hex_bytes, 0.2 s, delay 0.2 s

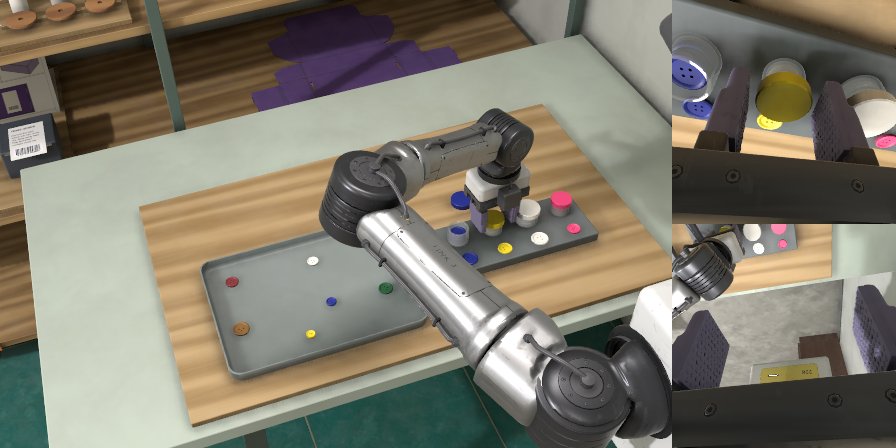R 343 663 1155, 0 100 0, 95 0 32, 94. L 215 1060 1057, 0 100 0, 92 0 39, 48. Base. Camera 1949, -4 71 70, 100 5 0

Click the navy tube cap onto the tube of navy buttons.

80080080080080080000090F800768800800800765800800800
